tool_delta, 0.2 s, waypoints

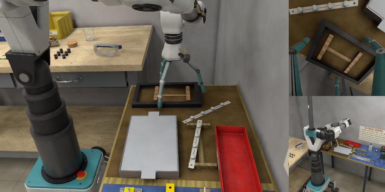R 80 512 849, 1 100 1, -100 1 9, 175, tips 0 -106 194, 92 53 194, -92 53 194. Camera 1234, -4 52 85, 100 7 0

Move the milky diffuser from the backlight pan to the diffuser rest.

R500500497500500499499t500501500i501500500m500500500
